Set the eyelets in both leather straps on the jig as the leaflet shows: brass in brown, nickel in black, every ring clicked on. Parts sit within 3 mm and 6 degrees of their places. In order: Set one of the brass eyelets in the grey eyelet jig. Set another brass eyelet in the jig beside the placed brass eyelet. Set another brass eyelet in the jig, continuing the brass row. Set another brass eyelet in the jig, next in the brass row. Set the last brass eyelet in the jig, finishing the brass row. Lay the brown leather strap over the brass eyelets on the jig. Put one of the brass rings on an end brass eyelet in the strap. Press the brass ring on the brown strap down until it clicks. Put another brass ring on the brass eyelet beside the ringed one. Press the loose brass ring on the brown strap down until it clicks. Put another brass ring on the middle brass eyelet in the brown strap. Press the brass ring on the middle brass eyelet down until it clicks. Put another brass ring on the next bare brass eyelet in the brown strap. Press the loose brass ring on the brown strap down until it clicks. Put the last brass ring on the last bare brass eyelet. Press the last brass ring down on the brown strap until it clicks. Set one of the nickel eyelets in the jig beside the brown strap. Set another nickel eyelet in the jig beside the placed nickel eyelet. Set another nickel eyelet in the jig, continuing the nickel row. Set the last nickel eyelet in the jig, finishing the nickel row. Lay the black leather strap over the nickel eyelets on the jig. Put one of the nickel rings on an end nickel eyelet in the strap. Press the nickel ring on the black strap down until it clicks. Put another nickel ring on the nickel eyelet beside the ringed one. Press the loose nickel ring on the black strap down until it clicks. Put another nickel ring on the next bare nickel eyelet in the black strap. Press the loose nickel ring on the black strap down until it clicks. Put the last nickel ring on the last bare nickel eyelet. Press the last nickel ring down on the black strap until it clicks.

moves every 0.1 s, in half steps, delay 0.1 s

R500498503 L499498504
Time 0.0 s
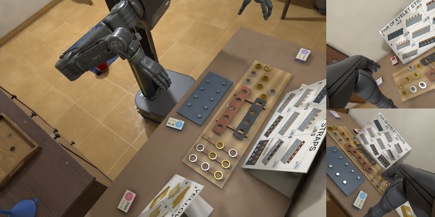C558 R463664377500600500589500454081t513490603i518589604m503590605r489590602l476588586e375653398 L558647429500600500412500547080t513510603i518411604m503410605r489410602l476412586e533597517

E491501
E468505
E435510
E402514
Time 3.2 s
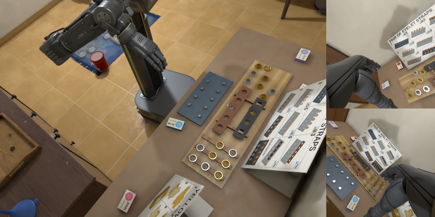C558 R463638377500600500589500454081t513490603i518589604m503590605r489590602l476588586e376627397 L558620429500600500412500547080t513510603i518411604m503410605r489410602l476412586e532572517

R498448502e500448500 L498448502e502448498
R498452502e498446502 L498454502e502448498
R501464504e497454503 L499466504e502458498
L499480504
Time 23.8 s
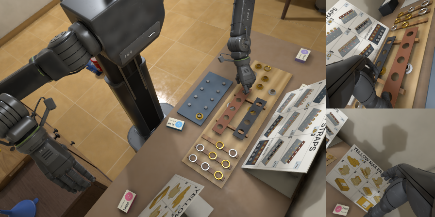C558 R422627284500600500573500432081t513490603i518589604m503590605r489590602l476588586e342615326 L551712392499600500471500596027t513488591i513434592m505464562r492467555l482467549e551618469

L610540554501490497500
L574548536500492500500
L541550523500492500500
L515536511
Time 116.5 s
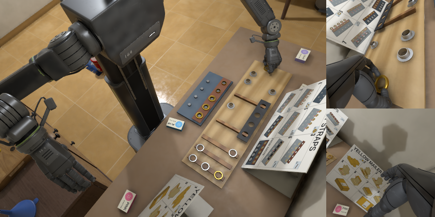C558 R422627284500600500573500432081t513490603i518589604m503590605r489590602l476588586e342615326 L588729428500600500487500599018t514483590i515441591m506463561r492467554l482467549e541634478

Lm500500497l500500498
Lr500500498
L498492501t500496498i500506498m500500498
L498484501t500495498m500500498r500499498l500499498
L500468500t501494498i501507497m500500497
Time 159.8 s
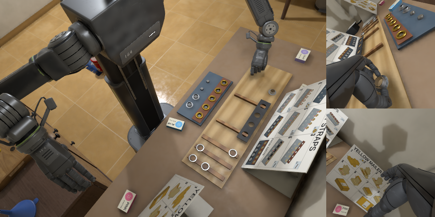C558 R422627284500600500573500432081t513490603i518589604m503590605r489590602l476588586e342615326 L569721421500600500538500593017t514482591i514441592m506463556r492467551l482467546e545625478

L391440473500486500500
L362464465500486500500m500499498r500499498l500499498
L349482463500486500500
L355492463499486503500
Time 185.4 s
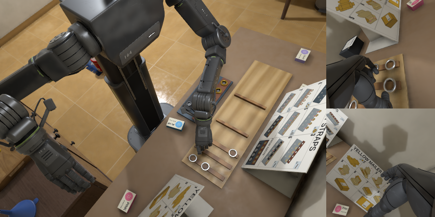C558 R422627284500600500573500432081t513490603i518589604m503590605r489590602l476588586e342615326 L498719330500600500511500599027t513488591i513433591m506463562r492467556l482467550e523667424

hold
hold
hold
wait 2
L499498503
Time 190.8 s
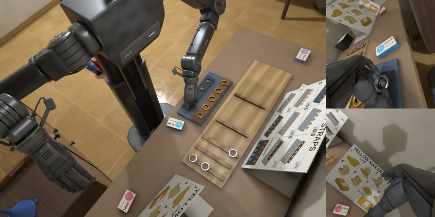C558 R422627284500600500573500432081t513490603i518589604m503590605r489590602l476588586e342615326 L489725384500600500514500599018t514483591i515441592m506462556r491465549l482466545e525661472

L501506502t499500500i500501500
Lt500501500i500499500
Lt500502500i500498500
Lt500503500
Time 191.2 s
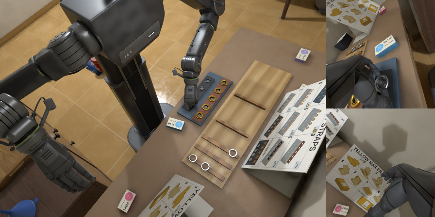C558 R422627284500600500573500432081t513490603i518589604m503590605r489590602l476588586e342615326 L489726384500600500514500599018t514483591i515441592m506462556r491465549l482466545e524661472

Lt500502500i500498500
Lt500501500i500498500m500500501r500500501l500500501
Lt500499500m500501504r500501503l500500502
L501496502i499500500r500501504l500500503
L501492504m500500504r500501504
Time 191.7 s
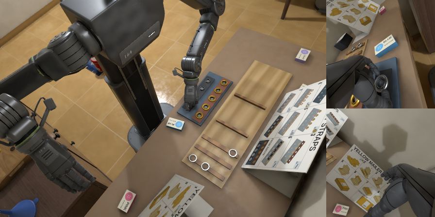C558 R422627284500600500573500432081t513490603i518589604m503590605r489590602l476588586e342615326 L489726384500600500514500599022t514485591i514437592m506463557r491465550l482466546e524661472

L501488504t500499500m500500503r500501503
L500488504r500500502l500500501
L499490503l500500501
Lm500500501r500500501
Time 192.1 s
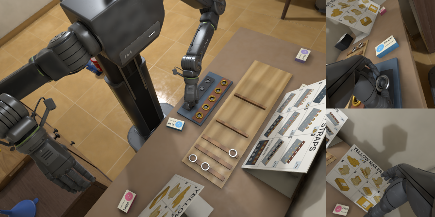C558 R422627284500600500573500432081t513490603i518589604m503590605r489590602l476588586e342615326 L489725384500600500514500599020t514484591i514438592m506463561r492466554l482466548e525661472

L500496500
hold
Lt500495500i500505500l501501501
Le507496497
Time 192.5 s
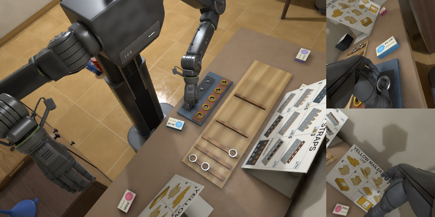C558 R422627284500600500573500432081t513490603i518589604m503590605r489590602l476588586e342615326 L489724384500600500514500599020t514484591i514438592m506463562r492466555l482466549e525661472

Li500505500
Lt500497500i500505500
Li500504500
hold
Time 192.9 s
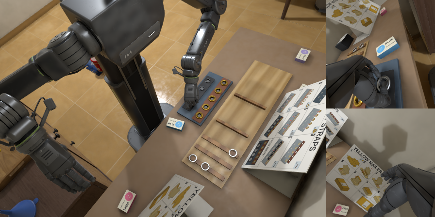C558 R422627284500600500573500432081t513490603i518589604m503590605r489590602l476588586e342615326 L489724384500600500514500599011t514478591i514445592m506463562r492466555l482467550e526660472

Lt500498500
Lt500500499i500502499
Lt501497498i501504498m500500498r500500498l500500499
Lt500500499i500500499m499500500r500499500l500500501
Lt501499500i500498500r500500501
Lr500500501l500500501
Lt500499501m500500501
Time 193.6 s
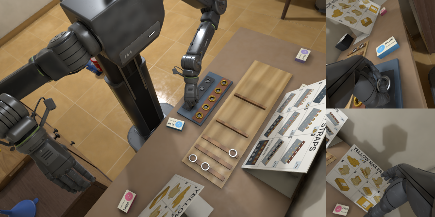C558 R422627284500600500573500432081t513490603i518589604m503590605r489590602l476588586e342615326 L489724384500600500514500599007t514476590i515447591m505463562r492466555l482467550e526660472

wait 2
L500504504
L500508504t500502500i500499501
L500510504
L499510503
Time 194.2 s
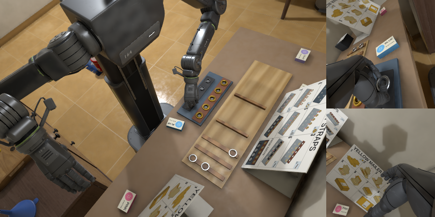C558 R422627284500600500573500432081t513490603i518589604m503590605r489590602l476588586e342615326 L489724385500600500514500599007t514475591i515446591m505463563r492466556l482467550e526660472

L501512502
L501514502i499499500
L501516502
L501518502t500502501i499497502
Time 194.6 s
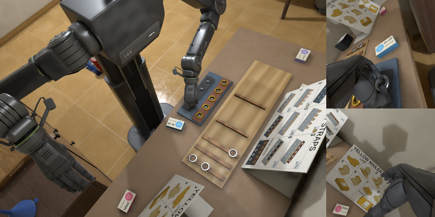C558 R421627284500600500573500432081t513490603i518589604m503590605r489590602l476588586e342615326 L489725385500600500514500599009t514476590i515446590m505463563r492466556l482467550e525660472

L501520502i499497502
L501522502i499496503
L501524504
L501524504t501503503
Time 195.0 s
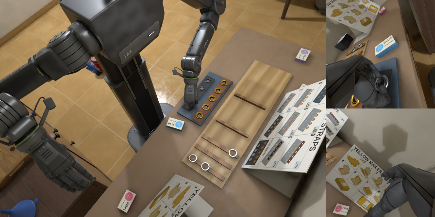C558 R421627284500600500573500432081t513490603i518589604m503590605r489590602l476588586e342615326 L489726384500600499514501599009t514477588i515445589m505463563r492466556l482467550e525661472

Lt501503504i498495505
Li498494505
Li499495504
Lt501497501i500502501m500500499r500500499l500500499
Lt501491499i501507499m500500497r500500497l500500498
Lt502489498i502510498l501500498
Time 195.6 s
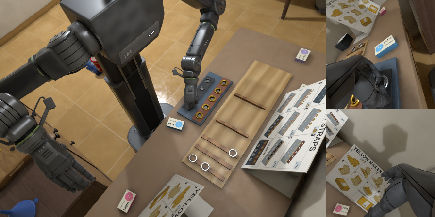C558 R421627284500600500573500432081t513490603i518589604m503590605r489590602l476588586e342615326 L489726385500600499514501599009t514477588i515445589m505463562r492466555l482467550e525661472

L501516502t501491499i501508499
L501502504t501498501i500502501m500500501r500500501l501500500
L502488506t499509504i498493504m500500502l500500502
L503474507t499512505i498491505r500500502
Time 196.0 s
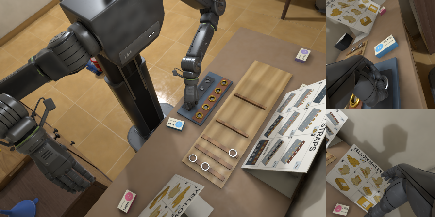C558 R421627284500600500573500432081t513490603i518589604m503590605r489590602l476588586e342615326 L489726384500600500514500599000t515468586i516450587m505464560r492466553l483467548e525661472

L506454498500502500500t499513503i498489504m500500502
L510432488500504500500t499513502i498488501r500500501
L526426460500508500500t499509500i499491500
L548436428500512500500
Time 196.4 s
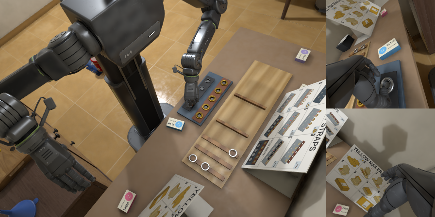C558 R422627284500600500573500432081t513490603i518589604m503590605r489590602l476588586e342615326 L490720384500600500515500599018t514483591i514439592m505464562r492466555l482467550e527659472

L566454398500514500500
L577474381500514500500
L582486373498512501500
L584494372498512501500
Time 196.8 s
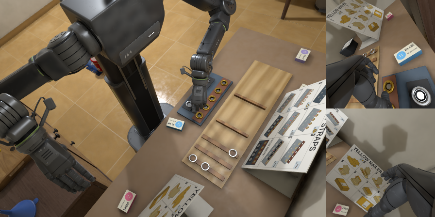C558 R422627284500600500573500432081t513490603i518589604m503590605r489590602l476588586e342615326 L497712372500600500521500598026t513488591i513433591m505464563r492466555l482467550e535657460

L584498372498512501500
L584500372497514499500
L584504372497514499500
L583510374499512498500
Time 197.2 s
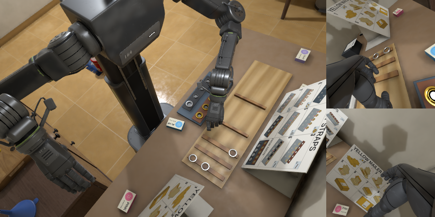C558 R422627284500600500573500432081t513490603i518589604m503590605r489590602l476588586e342615326 L512711348499600500529500596027t513488591i513433591m505464563r492466555l482467550e539655441

L576520385499512498500
L567530400497510499500
L549540426497508499500
L530546456497506499500
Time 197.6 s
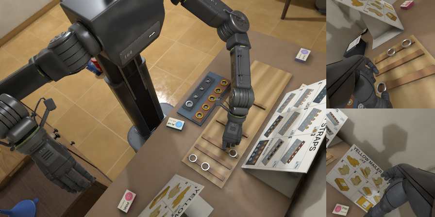C558 R422627284500600500573500432081t513490603i518589604m503590605r489590602l476588586e342615326 L524713330500600501536499593027t513488591i513433591m505464563r492466555l482467550e537653421

L514542482
L505528496499502498500
hold
hold
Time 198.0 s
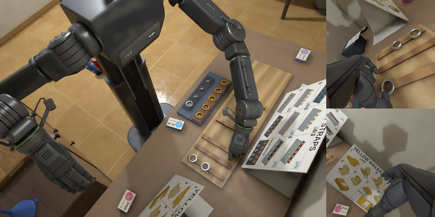C558 R422627284500600500573500432081t513490603i518589604m503590605r489590602l476588586e342615327 L529721322500600500539500592027t513488591i513433591m505464563r492466555l482467550e533654412

hold
hold
L501516504
L502530506t500497500i500503500
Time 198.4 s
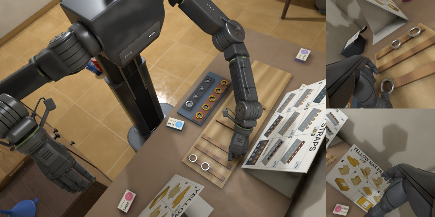C558 R422627284500600500573500432081t513490603i518589604m503590605r489590602l476588586e342615327 L529721321500600500539500592027t513488591i513433591m505464563r492466555l482467550e532654412

L502536506t501495500i501505500
L500530504
L499518503i501505500
Li500505500
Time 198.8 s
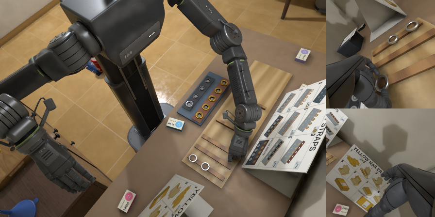C558 R422627284500600500573500432081t513490603i518589604m503590605r489590602l476588586e342615327 L529727322500600500539500592020t514484591i514438591m505464563r492466555l482467550e530656411

Lt500499500i500505500
Lt500503500i500501500
Lt500499499i501502499m500500499r500500499l500500499
Lt500496499i501504498m500500497r500500498l500500498
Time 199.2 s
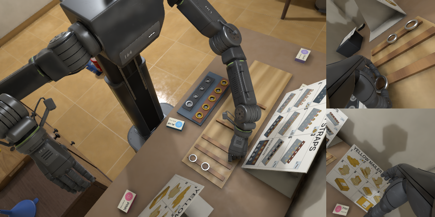C558 R422627284500600500573500432081t513490603i518589604m503590605r489590602l476588586e342615327 L529727322500600500539500592019t514484591i514441592m505464563r492466555l482467550e529656410

Lt500493499i501505498
Lt500495499m500500497r500500497l501500498
Lt501493498i501507498m500500497l501500498
Lr500500498
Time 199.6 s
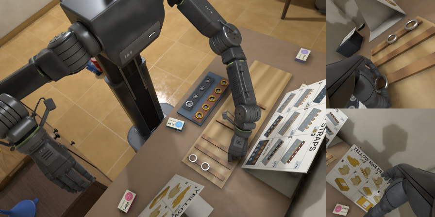C558 R422627284500600500573500432081t513490603i518589604m503590605r489590602l476588586e342615326 L529727322500600500539500592017t514483590i515441591m505464560r492466553l482467548e529656410

L501492502m500500497r500500498l500500498e507492497
L501484502i501508498r500500498l500500498
L501468502
L500452504m500500498r500500498l500500498
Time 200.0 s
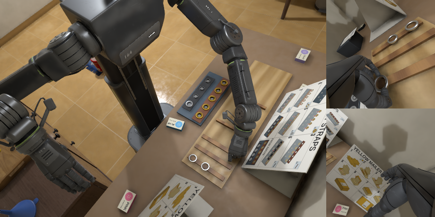C558 R422627284500600500573500432081t513490603i518589604m503590605r489590602l476588586e342615326 L529726322500600500539500592017t514482591i514441592m505463556r492467550l482467546e530655410

L492434518500498500500
L483424539500494500500
L467432577500490500500m500499498r500499499l500499499
L452450610501488502500
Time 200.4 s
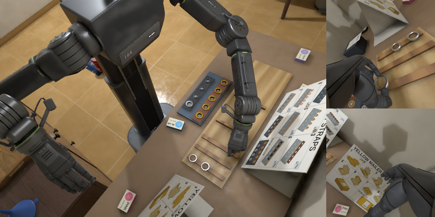C558 R422627284500600500573500432081t513490603i518589604m503590605r489590602l476588586e342615327 L528716325501600500538500593017t514482591i514441592m505463554r492467549l482467544e536652416

L440472636501488502500
L434488647501488502500
L432496652501486502500t499494498r499499499l500499499
L432502652501486502500
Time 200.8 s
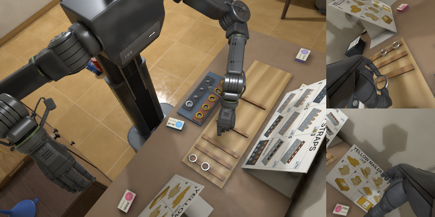C558 R422627284500600500573500432081t513490603i518589604m503590605r489590602l476588586e342615327 L520711343501600500532500595017t514482591i514441592m505462553r492466548l482466543e542652436

L432504652501486502500
L433506652501488502500
L433508652501488502500
L436514646501488502500
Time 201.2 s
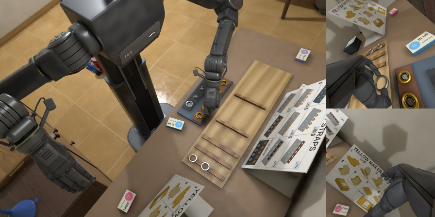C558 R422627284500600500573500432081t513490603i518589604m503590605r489590602l476588586e342615326 L508712371500600500523500597017t514482591i514441592m505462553r491465547l482465543e539652459

L441524632500488500500
L450534611500490500500
L465542577500492500500
L479546546501494502500
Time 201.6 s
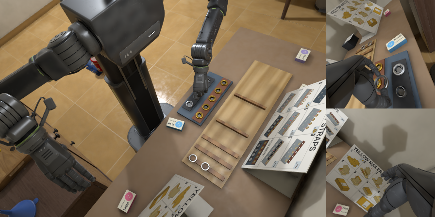C558 R422627284500600500573500432081t513490603i518589604m503590605r489590602l476588586e342615326 L499716392500600499516501599017t514482591i514441592m505462553r491465547l482465543e533649478

L491536521
L497520508
hold
hold
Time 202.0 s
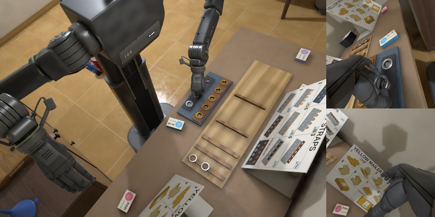C558 R422627284500600500573500432081t513490603i518589604m503590605r489590602l476588586e342615326 L497721395500600500514500599017t514482591i514441592m505462553r491465547l482465543e529649482

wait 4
L502500499
hold
hold
hold
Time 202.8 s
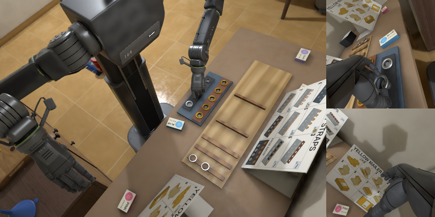C558 R422627284500600500573500432081t513490603i518589604m503590605r489590602l476588586e342615326 L498721395500600500514500599017t514482591i514441592m505462553r491465547l482465543e530649482

hold
L498508501
L496516500
L496522500e498510490
L497520499
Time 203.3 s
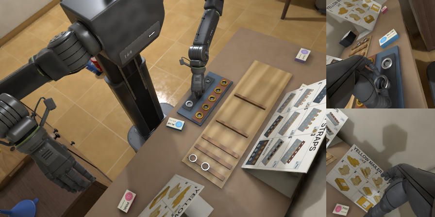C558 R422627284500600500573500432081t513490603i518589604m503590605r489590602l476588586e342615326 L498722395500600500514500599017t514482591i514441592m505462553r491465547l482465543e529650481

L498516501
L501512502t501496499i501507498r500499500
L499508503t500499499i500502499
Lt500501500i500499500r500501500
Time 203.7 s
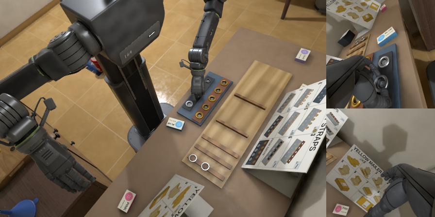C558 R422627284500600500573500432081t513490603i518589604m503590605r489590602l476588586e342615326 L497725395500600500514500599017t514482591i514441592m505462553r491465547l482465543e529651480

Lt499501500i500498500r500501500
Lt499503500i500498500
hold
Li500499500
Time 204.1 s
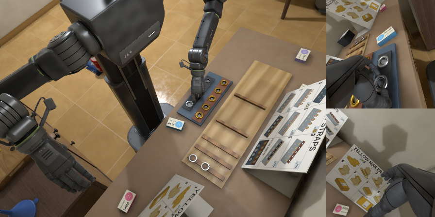C558 R422627284500600500573500432081t513490603i518589604m503590605r489590602l476588586e342615326 L497726395500600500514500599019t513483591i514439592m505462553r491465547l482465543e529651480

Lt500499500m500501503r500500502l500500501
Lm500500505r500501503l500502504
L501494502m500500506r500499504l500501503
L503490501m500500505r500501505l501502505
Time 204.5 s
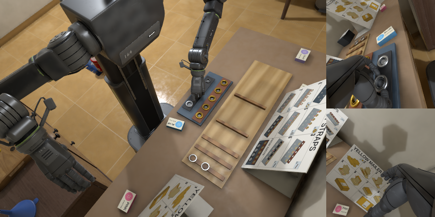C558 R422627284500600500573500432081t513490603i518589604m503590605r489590602l476588586e342615326 L497726395500600500514500599020t513484591i514438592m505463556r491466549l481466545e529651480

L503486501m500500504
L503486501501500497500m500500503r500501504l501501503
Lm500500502r500500502
Ll500500501
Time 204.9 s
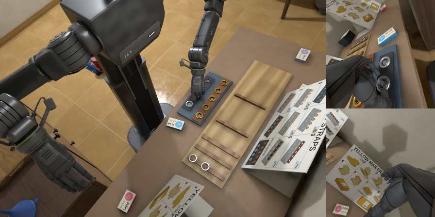C558 R422627284500600500573500432081t513490603i518589604m503590605r489590602l476588586e342615326 L497724395500600500514500599020t513483591i514438592m505463561r492467554l482467549e529650481

Lr500500501l500500501
Lt501497500i500503500m500500501
Lt501495500i500506500
hold
Li501506500
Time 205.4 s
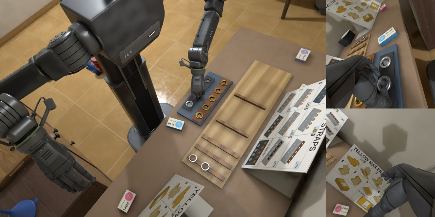C558 R422627284500600500573500432081t513490603i518589604m503590605r489590602l476588586e342615326 L498724395501600500514499599015t514480591i514442592m505463563r492466555l482468550e529650481

hold
Lt500499500
Lt501498500
Lt500497500
Lt500500499i500502499m500500499
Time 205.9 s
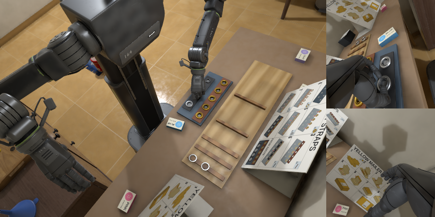C558 R422627284500600500573500432081t513490603i518589604m503590605r489590602l476588586e342615326 L498724395501600500514499599010t514477591i515446592m505463563r492466556l482468550e529650481

Lt500499500i499500500m500501500
Lm500501500
Lm500500501
Lt500499500i500499500
Lm500499500
hold
L499502503
L499506503499500503500
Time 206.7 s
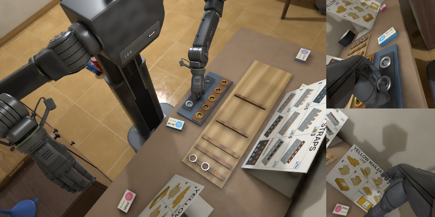C558 R422627284500600500573500432081t513490603i518589604m503590605r489590602l476588586e342615326 L498724395501600500514499599008t514475591i515446592m505463563r492466556l482468550e529650481

L499510503t500501500i500499500
L499510503
L499510503
L499512503t500501500
